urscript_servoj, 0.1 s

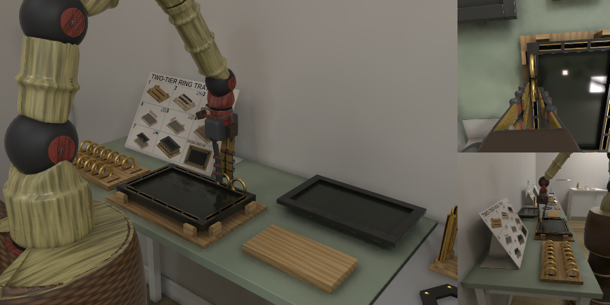R joints -6 14 36 93 0 34 93, 582 60 65, 5 0 -100, -100 -6 -5, 19. Torso joints 248. Base. Camera -325 -807 635, 68 63 -37, 69 -73 2
servoj([-0.1080, 0.2431, 0.6343, 1.6169, -0.0053, 0.5888, 1.6218])
rq_move(218)
set_torso([0.248])
set_base([0.000, 0.000, 0.0000])

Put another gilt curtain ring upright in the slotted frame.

servoj([-0.1086, 0.2353, 0.6296, 1.6194, -0.0053, 0.5986, 1.6226])
